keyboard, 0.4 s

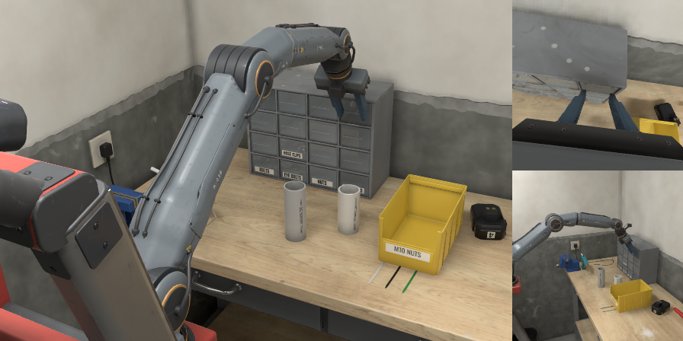R 229 628 1577, 27 84 47, 87 0 -49, 55. Camera 894, -2 45 89, 100 5 0

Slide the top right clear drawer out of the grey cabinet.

> a26 r1 s46 x10
